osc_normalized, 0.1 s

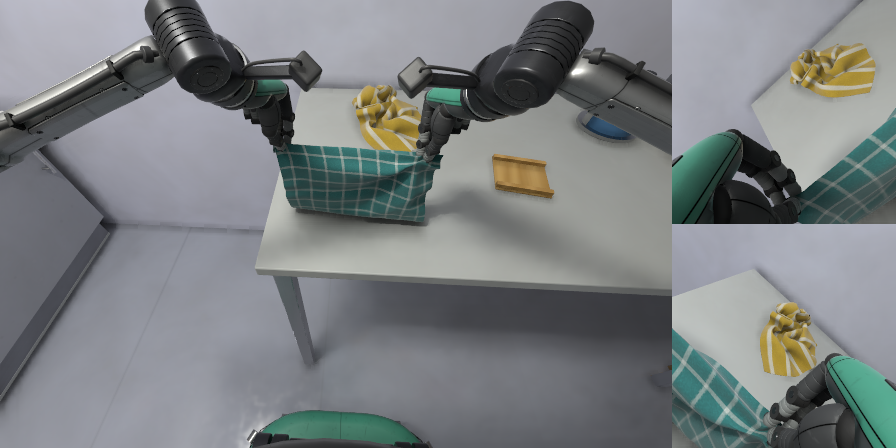R 515 -121 189, 6 3 -100, 99 14 6, 0, tips 15 40 125, 25 50 126, 5 50 126, -10 43 56, -22 42 51. L 521 119 192, 6 -2 -100, -99 15 -6, 0, tips 18 -43 123, 24 -56 125, 6 -52 124, -10 -43 56, -22 -42 51. Base. Head 3 46. Camera 124 4 490, 62 4 -79, 5 -100 -1

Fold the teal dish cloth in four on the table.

[-0.060, -0.006, -0.045, -0.009, 0.009, 0.000, 1.00, 0.000, 0.000, 0.000, 0.000, 0.000, 0.000, 0.000, 0.000, 0.000, 0.000, 0.000, 0.000, 0.000, 0.000, 0.000, -0.056, 0.001, -0.046, -0.007, 0.014, -0.008, 1.00, 0.000, 0.000, 0.000, 0.000, 0.000, 0.000, 0.000, 0.000, 0.000, 0.000, 0.000, 0.000, 0.000, 0.000, 0.000, 0.000, 0.000, 0.000, 0.000, 0.000]
